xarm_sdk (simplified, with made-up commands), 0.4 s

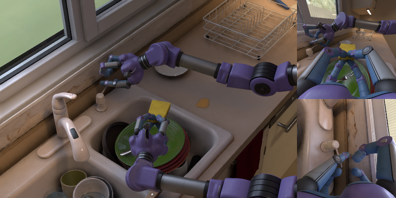R 977 -374 120, 86 17 -49, 34 -89 30, 14, tips 0 0 179, 34 0 132, 0 34 132, -34 0 132. L 734 -164 140, -2 -100 0, -71 1 70, 11, tips 0 17 173, 13 3 172, -1 -13 172, -14 -1 172. Camera 502 1104 1362, 15 -74 -66, -98 -17 -3
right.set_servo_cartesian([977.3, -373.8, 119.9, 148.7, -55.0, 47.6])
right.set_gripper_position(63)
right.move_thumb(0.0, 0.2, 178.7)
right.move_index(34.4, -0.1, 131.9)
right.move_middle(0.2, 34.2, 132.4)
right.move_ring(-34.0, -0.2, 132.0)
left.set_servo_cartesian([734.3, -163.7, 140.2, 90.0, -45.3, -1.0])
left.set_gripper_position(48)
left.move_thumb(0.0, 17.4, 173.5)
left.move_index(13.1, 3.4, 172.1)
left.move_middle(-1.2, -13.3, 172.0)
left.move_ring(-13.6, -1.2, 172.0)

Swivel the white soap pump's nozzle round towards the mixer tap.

right.set_servo_cartesian([992.7, -377.7, 96.3, 134.1, -48.6, 59.1])
right.move_thumb(0.0, -0.5, 178.5)
right.move_index(33.9, -0.1, 132.2)
right.move_middle(0.2, 34.3, 132.3)
right.move_ring(-34.2, -0.1, 131.9)
left.set_servo_cartesian([734.2, -163.5, 140.2, 90.0, -45.3, -0.9])
left.set_gripper_position(0)
left.move_thumb(0.0, -1.2, 161.1)
left.move_index(-14.3, 0.0, 151.4)
left.move_middle(-0.3, 14.6, 151.0)
left.move_ring(14.3, -0.2, 151.1)
